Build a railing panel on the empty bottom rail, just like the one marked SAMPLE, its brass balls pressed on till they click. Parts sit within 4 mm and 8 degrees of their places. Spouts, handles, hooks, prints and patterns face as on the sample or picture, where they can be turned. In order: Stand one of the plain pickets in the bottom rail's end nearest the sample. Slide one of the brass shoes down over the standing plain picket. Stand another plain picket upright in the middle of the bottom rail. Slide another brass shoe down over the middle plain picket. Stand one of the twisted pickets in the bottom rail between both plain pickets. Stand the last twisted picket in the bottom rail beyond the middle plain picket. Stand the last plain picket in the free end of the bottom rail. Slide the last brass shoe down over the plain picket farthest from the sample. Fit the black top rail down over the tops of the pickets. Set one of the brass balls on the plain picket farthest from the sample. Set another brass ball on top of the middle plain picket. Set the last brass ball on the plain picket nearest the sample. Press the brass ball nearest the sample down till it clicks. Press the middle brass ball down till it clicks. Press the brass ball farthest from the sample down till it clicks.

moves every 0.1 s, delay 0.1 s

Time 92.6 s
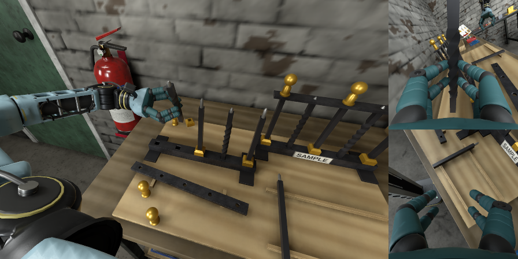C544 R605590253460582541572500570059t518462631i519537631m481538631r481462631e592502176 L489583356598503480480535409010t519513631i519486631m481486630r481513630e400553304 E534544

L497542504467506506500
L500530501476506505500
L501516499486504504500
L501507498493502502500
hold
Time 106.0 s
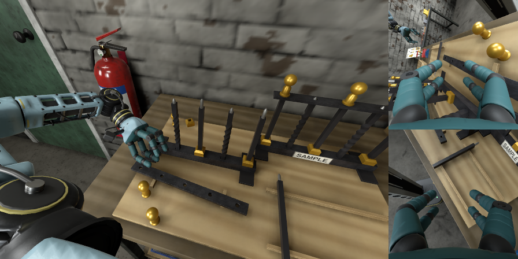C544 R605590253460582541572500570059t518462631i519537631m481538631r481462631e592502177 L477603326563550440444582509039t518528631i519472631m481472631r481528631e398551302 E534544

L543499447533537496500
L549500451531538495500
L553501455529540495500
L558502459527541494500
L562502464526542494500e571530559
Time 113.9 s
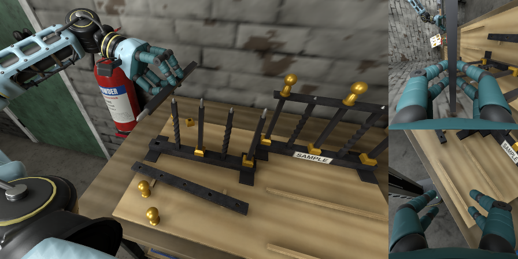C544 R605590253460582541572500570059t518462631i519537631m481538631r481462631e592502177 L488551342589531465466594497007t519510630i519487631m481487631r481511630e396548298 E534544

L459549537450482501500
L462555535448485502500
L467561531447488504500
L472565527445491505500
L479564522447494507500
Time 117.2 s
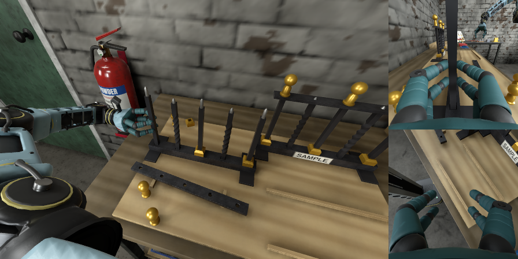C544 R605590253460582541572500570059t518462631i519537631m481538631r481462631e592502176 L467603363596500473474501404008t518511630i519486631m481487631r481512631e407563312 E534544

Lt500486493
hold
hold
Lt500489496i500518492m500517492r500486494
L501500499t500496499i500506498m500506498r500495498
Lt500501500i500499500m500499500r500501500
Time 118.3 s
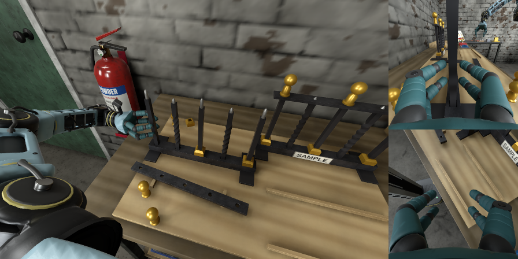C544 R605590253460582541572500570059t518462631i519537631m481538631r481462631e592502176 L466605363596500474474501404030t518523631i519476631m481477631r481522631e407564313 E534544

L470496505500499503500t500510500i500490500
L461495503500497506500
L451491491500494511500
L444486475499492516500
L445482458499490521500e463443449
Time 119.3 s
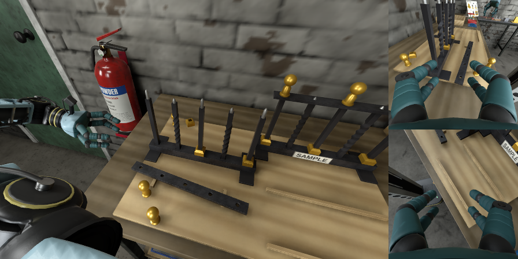C544 R605590253460582541572500570059t518462631i519537631m481538631r481462631e593502177 L436598348593535492494494400058t518537631i519463631m481463631r481537631e394538289 E534544

hold
hold
hold
hold
B499502500
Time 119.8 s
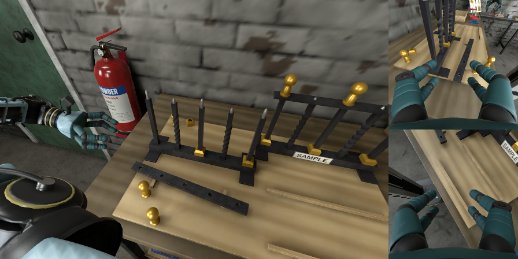C544 R605590253460582541572500570059t518462631i519537631m481538631r481462631e593502177 L436598347593537492494493400058t518537631i519463631m481463631r481537631e394537287 E534544

B497508500
B494518500
B491530500
B487539500
B485547500
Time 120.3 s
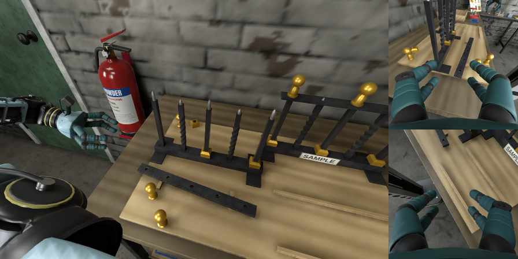C544 R604590253460582541572500570059t518462631i519537631m481538631r481462631e591502177 L435597347593537492494493400058t518537631i519463631m481463631r481537631e392537288 E534544

B483553500
B481558500
B480560500
B480560500
B481559500
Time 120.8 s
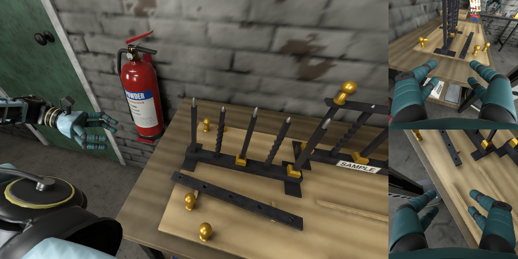C544 R605590253460582541572500570059t518462631i519537631m481538631r481462631e593502177 L436598347593537492494493400058t518537631i519463631m481463631r481537631e394537287 E534544

B482556500
B484550500
B486543500
B488534500
B492525500
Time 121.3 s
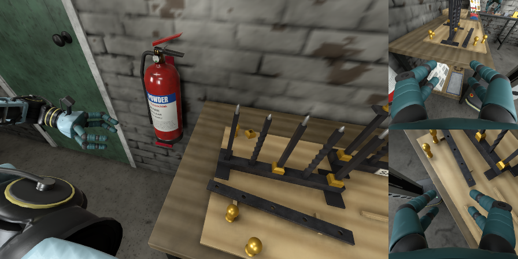C544 R605590253461582541572500570059t518462631i519537631m481538631r481462631e596502176 L436598347593537492494493400058t518537631i519463631m481463631r481537631e397536286 E534544

B495515501
hold
hold
hold
hold
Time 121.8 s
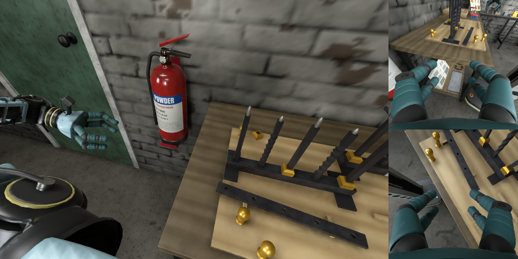C544 R605590253460582541572500570059t518462631i519537631m481538631r481462631e592502177 L436597347593537492494493400058t518537631i519463631m481463631r481537631e393536287 E534544

hold
hold
hold
hold
hold
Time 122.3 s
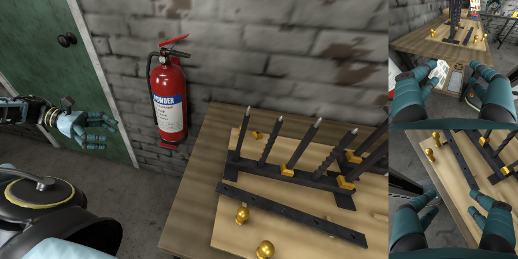C544 R605590253460582541572500570059t518462631i519537631m481538631r481462631e593502177 L436598347593537492494493400058t518537631i519463631m481463631r481537631e394537287 E534544

L511494497
L519489495502502500500
L525486495513509502500
L525486495525518505500
L526487497536527506500
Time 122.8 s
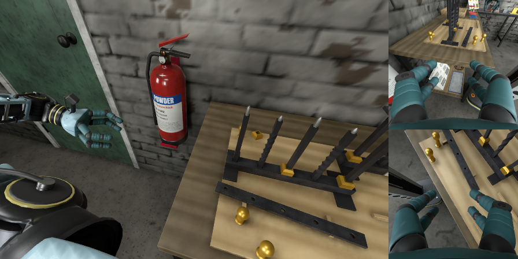C544 R605590253460582541572500570059t518462631i519537631m481538631r481462631e593502177 L442594346591540489486504401058t518537631i519463631m481463631r481537631e394535285 E534544

L526488498541532506500
L528488498542535505500
L530488499542536504500
L532488499542537503500e499513508
L534488499542538502500e500514511
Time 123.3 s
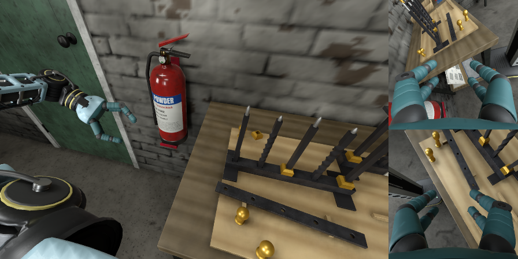C544 R605590253460582541572500570059t518462631i519537631m481538631r481462631e593502177 L452591345580555477447548430058t518537631i519463631m481463631r481537631e394536287 E534544

L536488500541539500500
L538489500540540500500
L540490501539541499500
L542491502538542499500
L544491503537543498500
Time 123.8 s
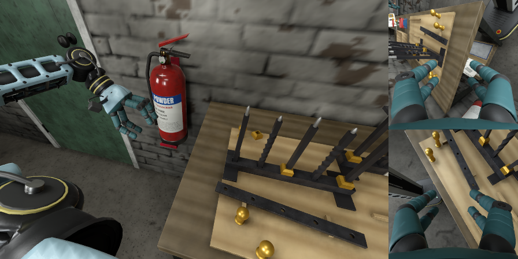C544 R605590253460582541572500570059t518462631i519537631m481538631r481462631e592502177 L467587346564571472427568504058t518537631i519463631m481463631r481537631e395542293 E534544

L545492504536543497500
L547493505535544497500
L548495506535545497500
L550496507534546497500
L551497508533547496500
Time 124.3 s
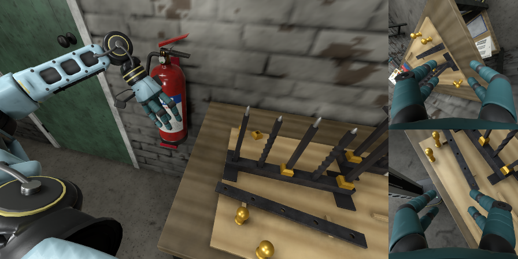C544 R605590253460582541572500570059t518462631i519537631m481538631r481462631e592502177 L488585348548584475461546580058t518537631i519463631m481463631r481537631e406555312 E534544

L552499509532548496500e546524539
L553501510532548497500
L553502511531549497500
L554504512530549497500
L554507513530550497500
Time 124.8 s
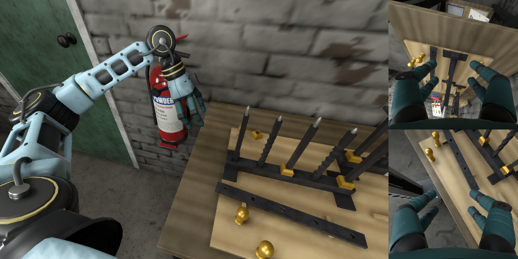C544 R604590253460582541572500570059t518462631i519537631m481538631r481462631e592502176 L509585353538591484527505596058t518537631i519463631m481463631r481537631e426563327 E534544

L555509514529551498500
L554511515529551498500
L554513517528551498500
L553515518528551498500
L552517519528552499500
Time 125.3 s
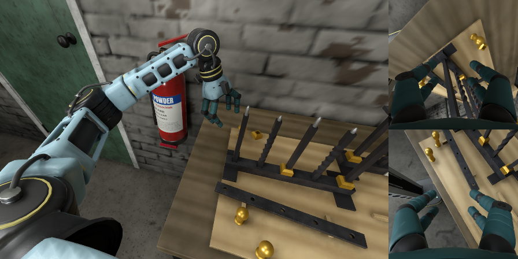C544 R604590253460582541572500570059t518462631i519537631m481538631r481462631e592502176 L531590360533594495583473549058t518537631i519463631m481463631r481537631e448565333 E534544

L550519519528552499500
L549521520528552499500
L547523520528552499500
L545525521528552500500
L542527521528552500500
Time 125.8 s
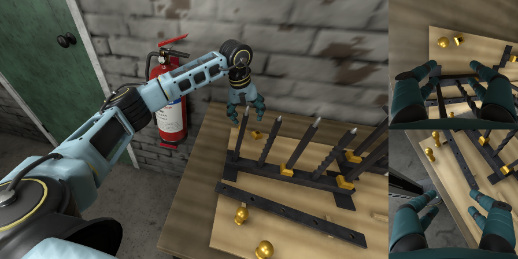C544 R604590253460582541572500570059t518462631i519537631m481538631r481462631e591502176 L552598369535594506590469469058t518537631i519463631m481463631r481537631e466565333 E534544

L539528521528552501500
L535530520528552501500
L531531519527550501500
L528535518522539500500
L525538517515526500500
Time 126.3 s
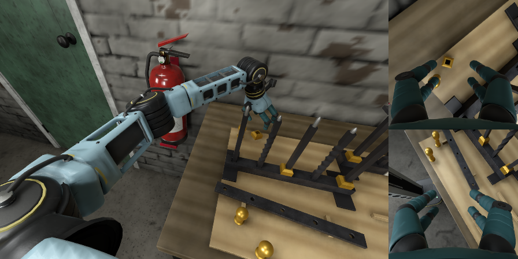C544 R604590253460582541572500570059t518462631i519537631m481538631r481462631e591502176 L566608376540591513549491413058t518537631i519463631m481463631r481537631e477565330 E534544

L518537513508513499500
L510532509
L503522505502501499500
hold
hold
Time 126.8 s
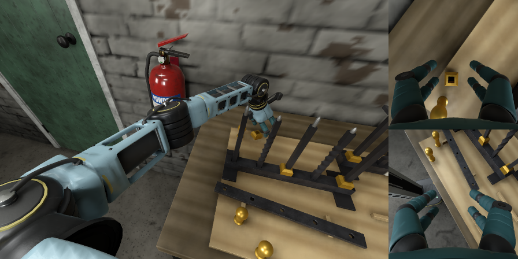C544 R604590253460582541572500570059t518462631i519537631m481538631r481462631e591502176 L573621380543589515533500406058t518537631i519463631m481463631r481537631e489568324 E534544

hold
hold
hold
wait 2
L496499499
L496499500
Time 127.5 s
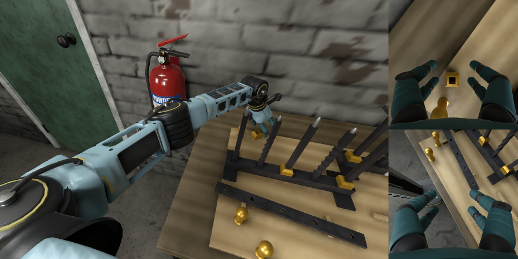C544 R604590253460582541572500570059t518462631i519537631m481538631r481462631e591502176 L573621380543589515534500406058t518537631i519463631m481463631r481537631e490568324 E534544

hold
hold
hold
L497508499500502500500t500492500i500508500m500508500r500492500
L497516499500503500500t500488500i500512500m500512500r500488500
L497521499t500488500i500512500m500512500r500488500
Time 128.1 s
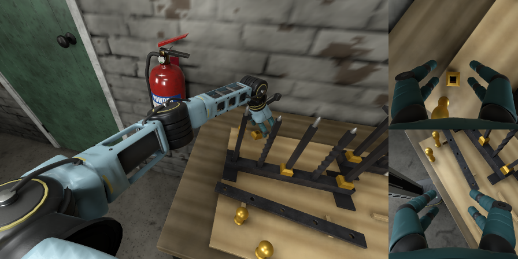C544 R604590253460582541572500570059t518462631i519537631m481538631r481462631e591502176 L573623381543589515533500406052t518534631i519465631m481466631r481534631e490569324 E534544

L497520499t500489500i500512500m500512500r500488500
L497513499t500497499i500505499m500505499r500495499
Lt500496500i500504500m500504500r500496500
L498502498t500498499i500503499m500504499r500496499
Lt500495499i500508498m500509498r500491498
